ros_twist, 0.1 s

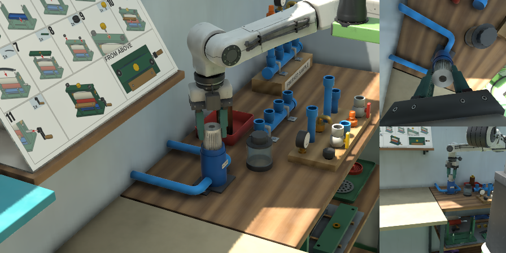R 841 10 141, 0 0 -100, -73 -69 0, 43. Base. Camera 85 1080 849, 54 -70 -47, -81 -58 -5

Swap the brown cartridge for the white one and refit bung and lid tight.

twist: {linear: {x: 0.006, y: 0.004, z: -0.046}, angular: {x: 0.00, y: 0.00, z: 0.00}}
gripper: {position: 0.037}
cmd_vel: {linear: {x: 0.000, y: 0.000}, angular: {z: 0.00}}
